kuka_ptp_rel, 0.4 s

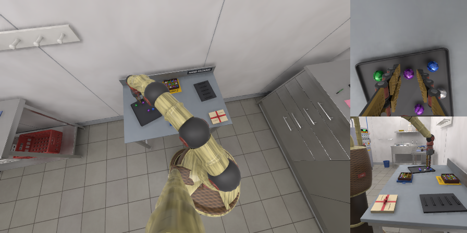R joints -55 61 22 48 0 50 19, 472 629 45, -1 -1 -100, 59 -81 0, 34. Torso joints 414. Base. Camera 32 215 998, 35 8 -93, 24 -97 0

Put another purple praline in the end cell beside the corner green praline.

PTP_REL {A1 0.03, A2 0.94, A3 0.13, A4 -0.45, A5 0.00, A6 -0.66, A7 -0.03}
